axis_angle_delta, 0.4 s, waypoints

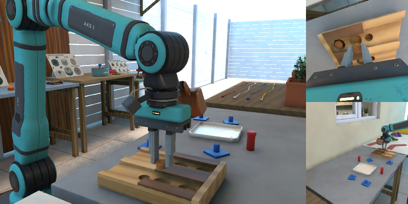R 681 41 76, 0 1 -100, -98 -22 0, 25. Camera 1029 -352 304, -68 71 -19, 72 69 0

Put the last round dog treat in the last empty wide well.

position: 0.3 -0.7 -0.5; rotation: -0.38 0.15 0.91 1.1; gripper: 2.2
